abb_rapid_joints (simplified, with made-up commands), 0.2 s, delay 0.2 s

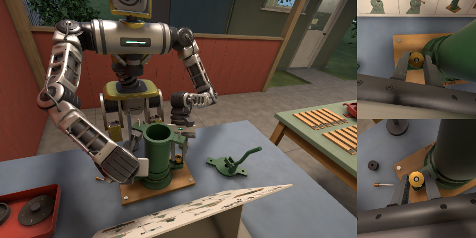R joints 65 11 -65 47 87 -109 -127, 462 -90 82, -55 18 -82, 31 95 0, 28. L joints 28 25 -47 116 18 -85 38, 461 75 84, 55 -17 -82, -29 -96 0, 28. Torso joints 400. Base. Camera 846 -137 570, -73 36 -58, 37 92 11
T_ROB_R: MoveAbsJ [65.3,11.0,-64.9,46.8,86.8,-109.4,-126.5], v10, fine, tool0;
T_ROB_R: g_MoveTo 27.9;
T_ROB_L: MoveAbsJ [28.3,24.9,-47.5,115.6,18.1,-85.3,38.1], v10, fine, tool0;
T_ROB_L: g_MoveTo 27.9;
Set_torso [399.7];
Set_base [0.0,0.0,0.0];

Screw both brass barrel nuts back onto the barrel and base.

T_ROB_R: MoveAbsJ [58.3,21.1,-57.9,62.8,89.6,-99.6,-100.0], v400, fine, tool0;
T_ROB_R: g_MoveTo 0.0;
T_ROB_L: MoveAbsJ [32.1,33.0,-47.1,112.5,40.0,-73.0,12.5], v200, fine, tool0;
T_ROB_L: g_MoveTo 0.0;
